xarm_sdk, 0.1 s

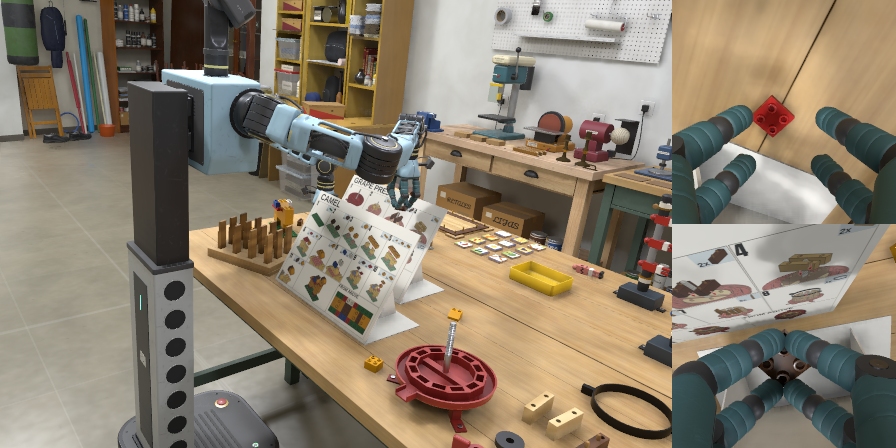R 497 -281 1050, 0 0 -100, -19 -98 0, 0, tips 20 -7 130, 19 8 130, -19 7 129, -19 -8 130. L 513 111 853, 0 1 -100, 90 44 0, 38, tips 18 27 131, 19 -27 131, -19 -27 131, -19 27 131. Base. Camera -590 -1370 1501, 58 74 -33, 80 -60 7
right.set_servo_cartesian([497.5, -281.0, 1050.3, 179.8, -0.2, -10.8])
right.set_gripper_position(0)
right.move_thumb(19.9, -6.8, 129.6)
right.move_index(18.6, 8.3, 129.8)
right.move_middle(-18.6, 7.2, 129.5)
right.move_ring(-18.6, -8.3, 129.8)
left.set_servo_cartesian([513.0, 110.9, 852.5, -180.0, -0.4, 116.2])
left.set_gripper_position(292)
left.move_thumb(18.0, 27.4, 131.2)
left.move_index(18.6, -27.2, 131.2)
left.move_middle(-18.6, -27.2, 131.0)
left.move_ring(-18.6, 26.8, 131.4)
base.move(0.0, 0.0, 0.0)

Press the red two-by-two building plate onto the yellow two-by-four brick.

right.set_servo_cartesian([498.0, -280.9, 1050.0, 179.8, -0.4, -10.7])
right.move_thumb(18.6, 2.4, 125.2)
right.move_index(18.6, -8.7, 120.8)
right.move_middle(-18.6, -8.0, 121.4)
right.move_ring(-18.6, 8.7, 120.8)
left.set_servo_cartesian([513.1, 110.9, 851.9, -180.0, -0.4, 116.3])
left.set_gripper_position(293)
left.move_thumb(18.0, 27.8, 131.3)
left.move_index(18.6, -27.2, 131.5)
left.move_middle(-18.6, -26.5, 130.9)
left.move_ring(-18.6, 27.2, 131.4)
base.move(-0.1, -0.1, 0.0)
